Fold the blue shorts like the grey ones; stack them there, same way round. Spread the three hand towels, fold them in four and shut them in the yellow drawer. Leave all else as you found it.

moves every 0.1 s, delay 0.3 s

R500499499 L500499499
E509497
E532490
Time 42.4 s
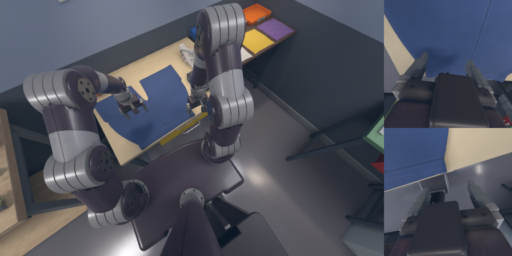C566 R510662353500600500587500550094e517540327 L425660345500600499587500550094e435553297 E470566

E566480
E600470
E626463
E638459
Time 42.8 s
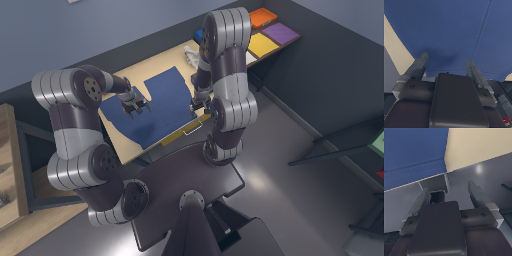C565 R518663352500600500590500544094e523541326 L432660350500600499590501544094e439553301 E474565

E636460
E618465
E588474
hold
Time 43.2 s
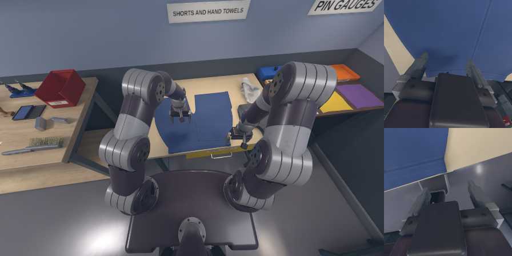C556 R571665327500600500600500494094e563543301 L496662367499600499600501494094e478555321 E503557

hold
hold
hold
hold
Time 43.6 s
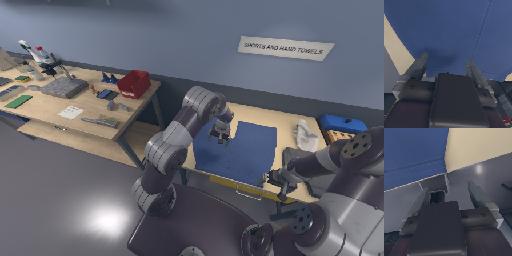C550 R599666294500600500591500459094e583544273 L543664359499600499591501459094e510557323 E524550

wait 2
R507494496501500499500 L490494500501500499500
R516488492502500499500 L480488500502500499500
R525482488503500499500 L471482500503500499500
R532478486503500498500 L464478501503500499500
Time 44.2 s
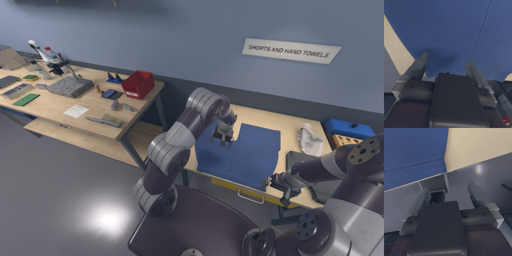C550 R600666293500600500590500457094e583544272 L545664358499600499590501457094e511557322 E525550

R536476485503500498500 L461477501503500499500
R536476485503500498500 L460476502503500499500
R536476485504500497500 L460476502503500499500
R536475485504500497500 L459476502503500499500
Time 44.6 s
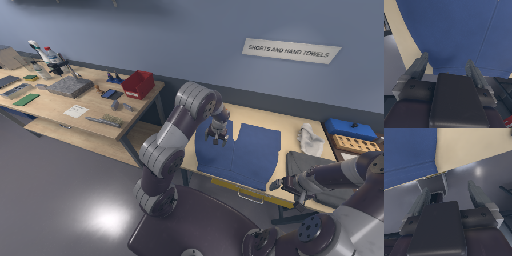C550 R610660289501600504591501457094e585541264 L534657358501600503590500457094e503550319 E525550

R535475485503500498500 L460476501503500499500
R536476484503500498500 L460476501504500499500
R536476485503500497500 L460476502504500500500
R536476484503500497500 L460476502503500500500
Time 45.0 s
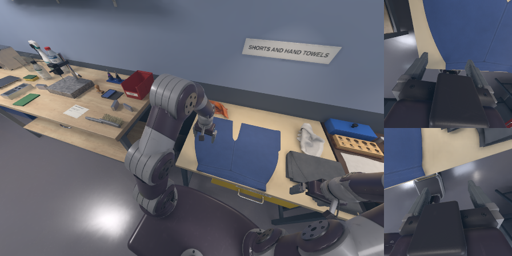C550 R626650283504599510591501458094e586538256 L518647359504600507590499457094e491541313 E525550

R536476485503500498500 L459476501503500499500
R536476485504500498500 L459476501503499499500
R535476485504500497500 L460476502503499500500
R535476485503500497500 L461476502503500500500
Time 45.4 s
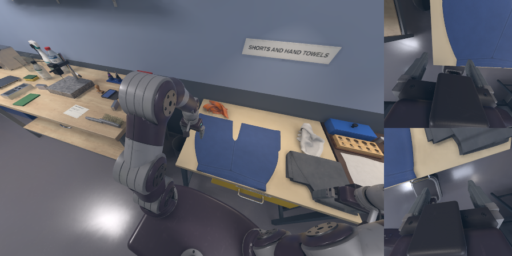C550 R641640277506599515591500458094e588537251 L502638360506599512590500457094e480535304 E525550

R529480488502501498500 L466480501503500500500
R521485491502501499500 L474485501502500500500
R511492495 L486492501
L494497501
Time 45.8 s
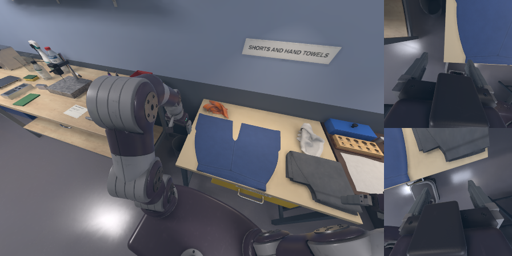C550 R656630270509598520591500458094e592538247 L486628361509598517590499457094e474532295 E525550

R500499500500500499500
hold
hold
hold
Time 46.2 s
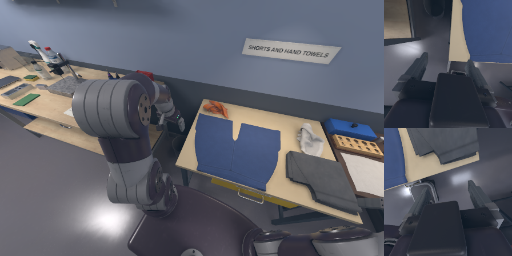C550 R662627268510597522590501457094e595539246 L479624362509598519590500457094e472531292 E525550

hold
L499499499
R498499500
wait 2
L499499500
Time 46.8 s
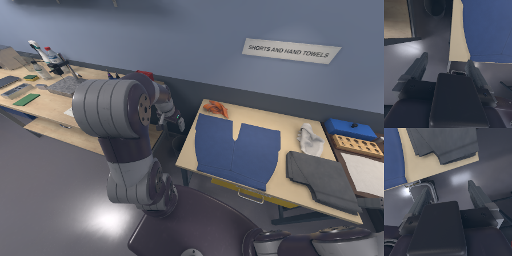C550 R662627268510597522590500457094e595539246 L479624361509598519590500457094e472531292 E525550

hold
E492500
E468502
E435504
E405506
E392506
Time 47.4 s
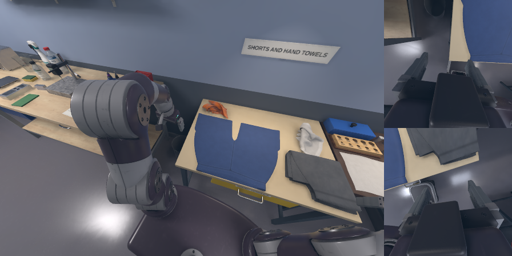C550 R661627270510597522591500459094e594539247 L477624361508598519591500459094e471531291 E524550

E401506
E430504
L499500499
hold
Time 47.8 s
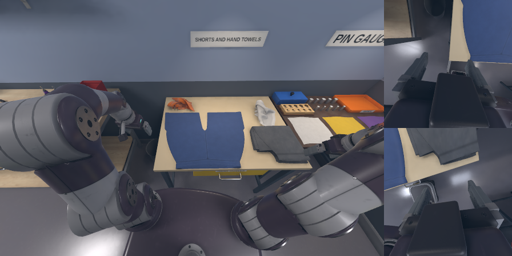C551 R637626326501597524600500495094e583539280 L433624344501598520600500495094e452531276 E503551

hold
hold
hold
hold
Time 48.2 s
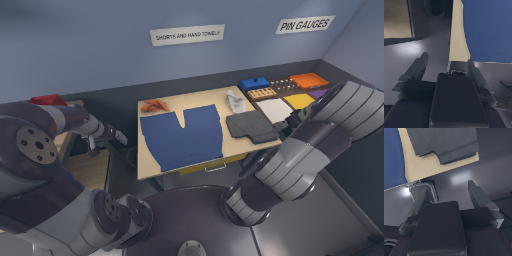C552 R618626349497597524599500513094e573539295 L414624329497598520599500513094e446531267 E492552

hold
B504497502
B514489508
B526480515
B537472520
B544467524
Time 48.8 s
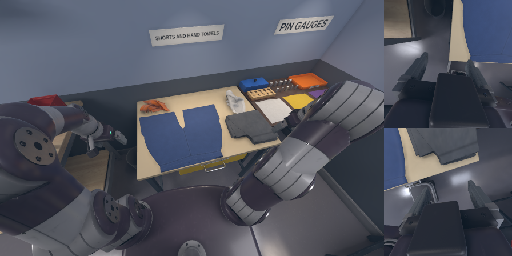C552 R618626350497597524599500513094e573539295 L414623329497598521599500513094e446531267 E492552

R502501503 B548464526
B546465526
B540470522
B531477517
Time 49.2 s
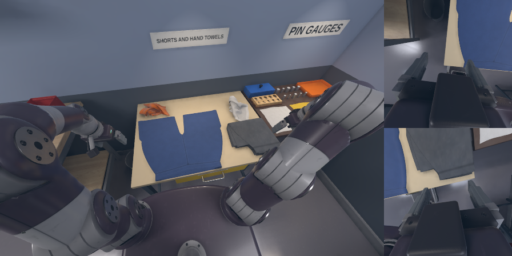C552 R617626350497597524599500513094e572539292 L413624329497598520599500513094e444531265 E492552

B519485511
hold
hold
hold
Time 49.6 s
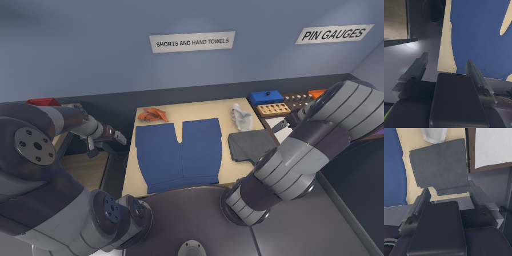C552 R617626349497597524599500513094e571538291 L413624328497598520599500513094e444531264 E492552

hold
L501500503500500500500
hold
hold
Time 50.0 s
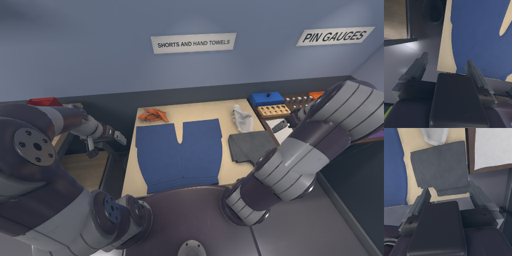C552 R618625350497597524599500513094e573538295 L413623329497598521599500513094e446531267 E492552

hold
hold
E508506
E524518
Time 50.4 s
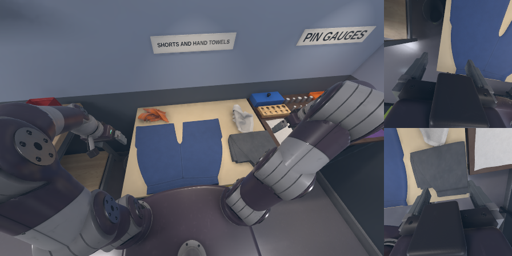C552 R617626349497597524599500513094e573539295 L413623329497598520599500513094e445531266 E492552

E535527
E531524
hold
hold
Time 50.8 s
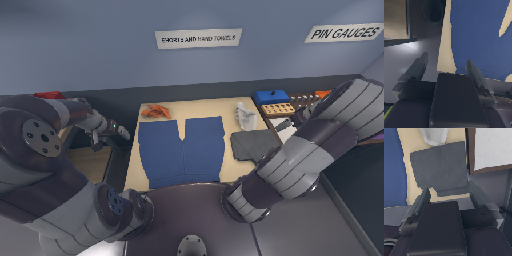C554 R623625344498597524600500508094e576538292 L418623334498598521600500508094e447530270 E495554

hold
hold
hold
hold
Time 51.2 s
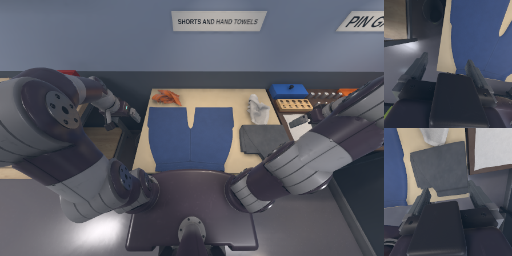C558 R632624335500597524600500500094e581537287 L427622342500598521600500500094e450529276 E500558

hold
R499496499e500496500 L499496499e500496500
R499488499e500489500 L499488499e500489500
R500479499e500482500 L499480500e500482500
R500473499e499478499 L500475499e501478499
R499473499e499477499 L500474499e501478498
R499475500e499478500 L499475499e501478499
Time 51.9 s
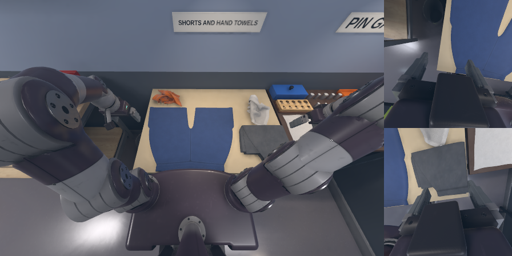C558 R632624335500597524600500500094e581538286 L427621342500598521600500500094e450530276 E500558

R499479500e500479501 L499478499e500479500
R500482500e501480501 L499483499e499479502
R499489499e502484501 L500490500e498483504
hold
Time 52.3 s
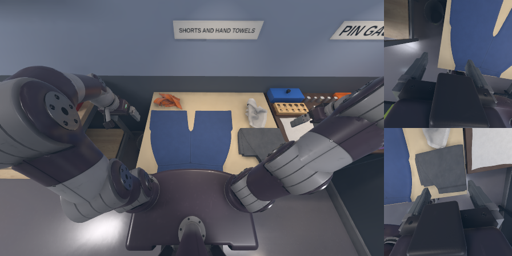C558 R632622335500597524600500500094e580538286 L427620342500598521600500500094e451530275 E500558

hold
L499499499
hold
hold
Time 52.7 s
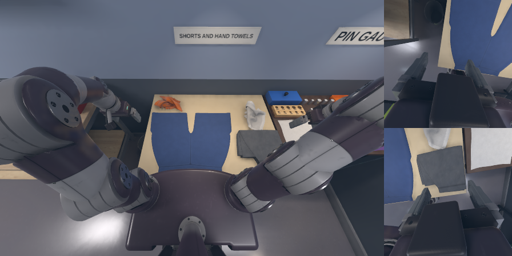C558 R632625335500597524600500500094e581537287 L427622342500598521600500500094e450529276 E500558

R496500503 L505501503
R490502510501500500495 L514503508501500500495
R484505518 L524507514502500500500
R478508523502500500497 L533510519502500500494
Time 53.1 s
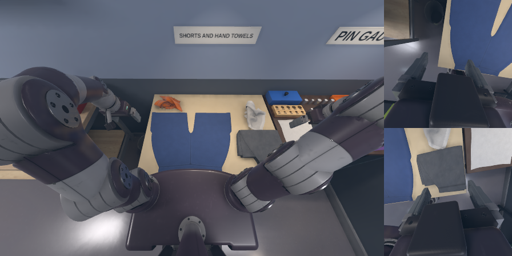C558 R632624335500597524600500500094e581537287 L427622342500598521600500500094e450529276 E500558

R475511526502500500500 L538513522503500499500
R474512527503500500497 L540514523503500499497
R475514527 L539515523503500499500
R475514526503500501497 L538516522503501499497
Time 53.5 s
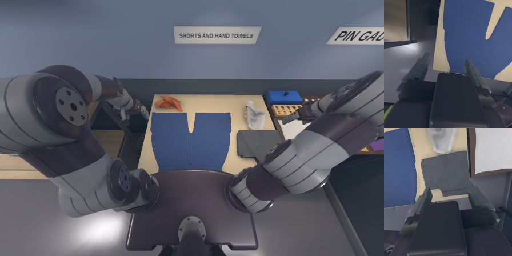C558 R625627343500597526600500500086e579537289 L439625349499597523600501500086e451530279 E500558

R476515526503500501500 L536516522504501499500
R476515525503500500497 L536517522503500499497
R477517525503499500500 L535518522503500499500
R477518525503499500497 L534519522503500499497
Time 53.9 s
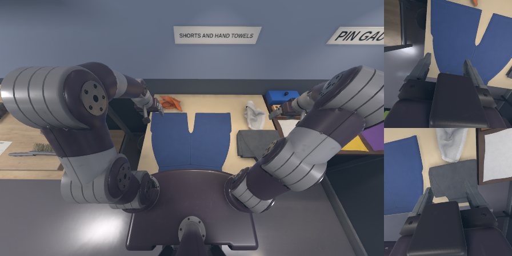C558 R615634354500596529600500499080e576539294 L455632358499596526600501500080e454532288 E500558

R477518525503500500500 L534520522504500499500
R478518524503500500497 L533521521504500499497
R478520524 L532522521
R479521523503500501497 L531521521503501499497
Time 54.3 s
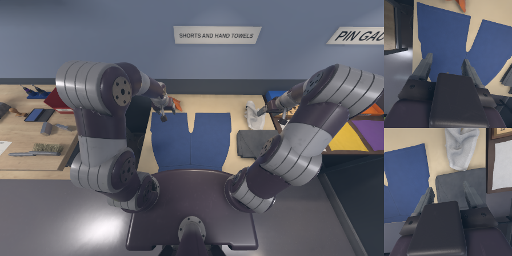C558 R605641365500595532600500500074e575542301 L469640368499595530600501500074e460537299 E500558

R480521524 L530522521503501499500
R480521523503500500497 L529523521504500499497
R480522523503500500500 L528524521
R480522523503500500497 L527524521503500499497
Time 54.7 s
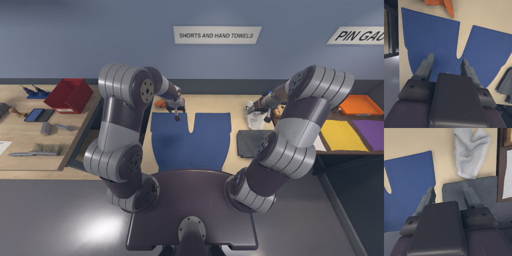C558 R597650375500594535600500500068e573547310 L483650377499594533600501500068e467545309 E500558

R480523523503500500500 L526524521503500500500
R481523523503500500500 L526525521504500500500
R482524522 L525525521
R482524522502500500500 L524525521503501499500
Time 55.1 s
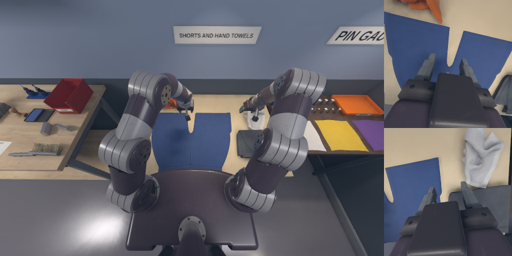C558 R589660386500593538600500500062e571555318 L495660386500593537600500500062e475555318 E500558

R482526522 L523526521
R482527521501500500497 L522528521501500499497
R483529521501500500497 L521530521501500500497
R484531520 L520532520
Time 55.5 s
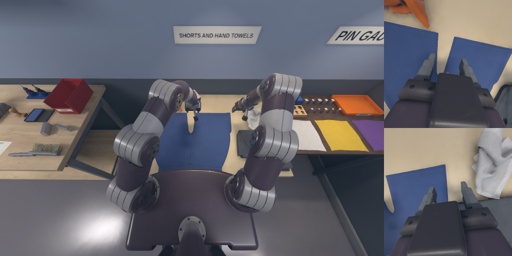C558 R581671395500592540600500500062e568564327 L505671395500592540600500500062e483568325 E500558

R485534519 L520534520
R485534520 L519535520
R487531517 L515532518
R490525513 L511525514
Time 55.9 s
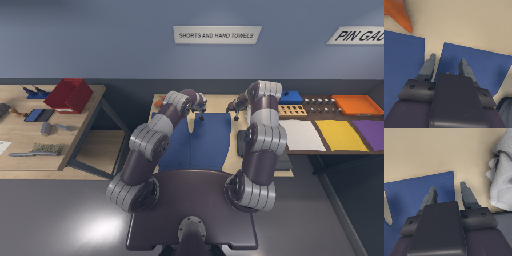C558 R575684404500592540600500500059e565576335 L515684404499592540600501500059e489585331 E500558

R494515508 L507515508
hold
hold
R499498499
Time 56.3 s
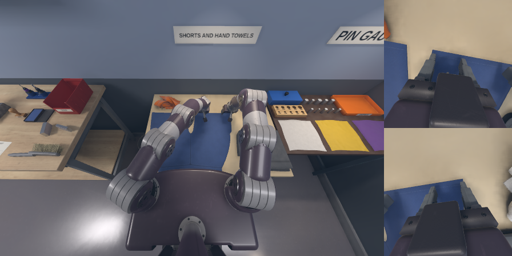C558 R570697410500592540600500500059e562590340 L521696410499592540600501500059e492606334 E500558

hold
hold
hold
hold
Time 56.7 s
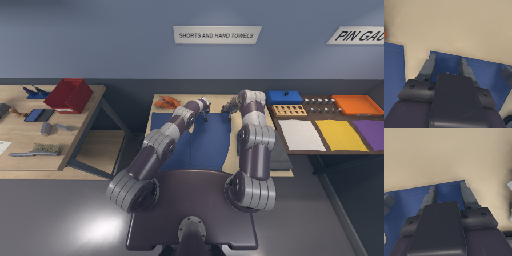C558 R570697411500591541600500500059e562592341 L521697411500591541600500500059e493610335 E500558

hold
L498498498
hold
hold
hold
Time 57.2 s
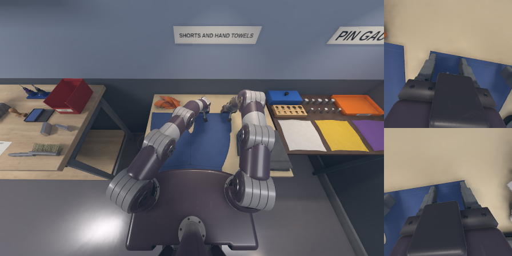C558 R570697411500591541600500500059e561592341 L521697411500591541600500500059e493610334 E500558

R500500499 L499501499
R500503499 L499503499
R499504499 L499504499
R499505498 L499504498
R499505498 L499505498
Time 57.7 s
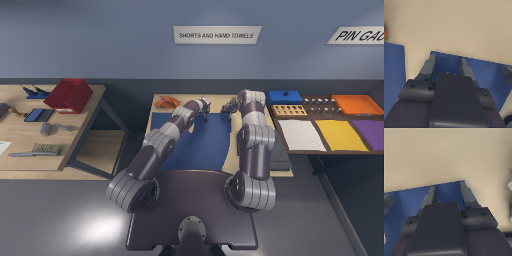C558 R570697411500591541600500500059e562593341 L521697411500591541600500500059e493609334 E500558

R499505498 L499505498
R499504499 L499505499
R499504499 L499504499
R499499499 L499499499
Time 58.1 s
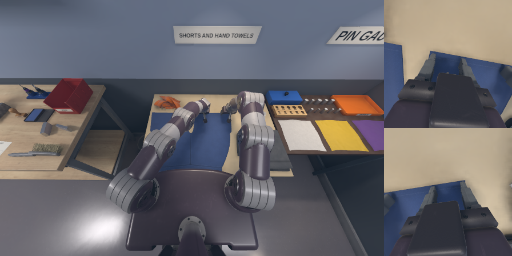C558 R570700411500591541600500500059e562595342 L521700411500591541600500500059e493612334 E500558

hold
L499499499
hold
hold
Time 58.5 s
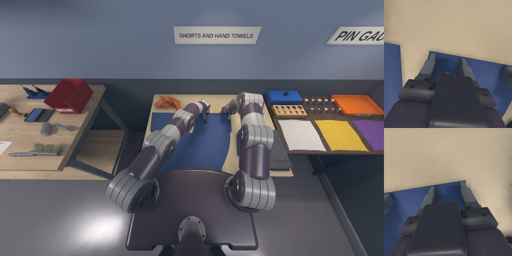C558 R570701411500591541600500500059e562596342 L521701411500591541600500500059e493614335 E500558

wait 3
R500500499 L499501498
R500501499
L499501499
R499502499 L499502499
R499502499500500500494 L499502499500500500494
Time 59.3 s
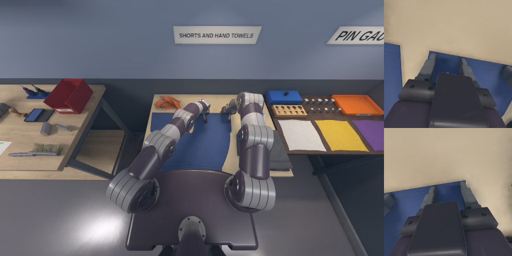C558 R570701411500591541600500500059e562596342 L521701411500591541600500500059e493614334 E500558

hold
R498502499500500500490 L500502499500500500490
R498502499 L501502498500500500490
R497502498500500500490 L501503498500500500494
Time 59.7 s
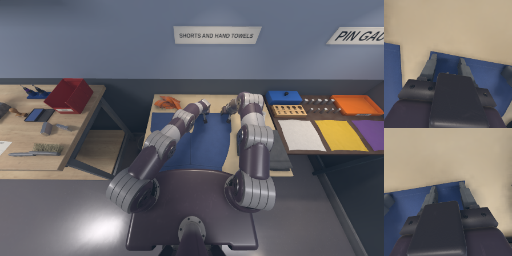C558 R570701412500591541600500500054e562596342 L522701412500591541600500500053e493614335 E500558

R497502498500500500490 L501503499
R497503498499500500495 L501502499499500499490
R497503499 L501502498499500499490
R497502498500500500490 L500502498500500500494
